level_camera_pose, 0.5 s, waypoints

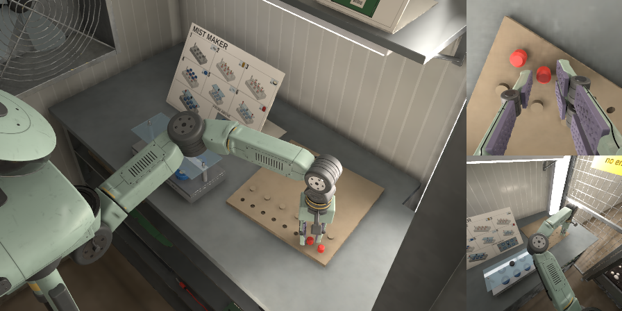R 206 1031 717, 0 100 0, -99 0 14, 28. Camera 1074, 0 71 70, 100 0 0
R551758429500600500401500514028

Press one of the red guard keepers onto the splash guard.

R551759429500600500401500514007
